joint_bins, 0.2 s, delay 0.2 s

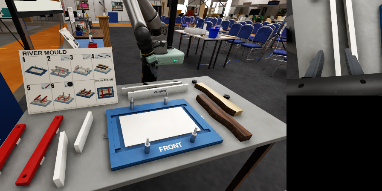R joints -100 -42 -124 125 -24 42 -100, 380 -150 123, 0 36 -93, 100 0 0, 39. Torso joints 584. Base. Camera 1079 -430 437, -81 25 -53, 28 96 3

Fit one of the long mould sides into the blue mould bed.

114 117 110 127 120 113 130 91 129 128 128 128
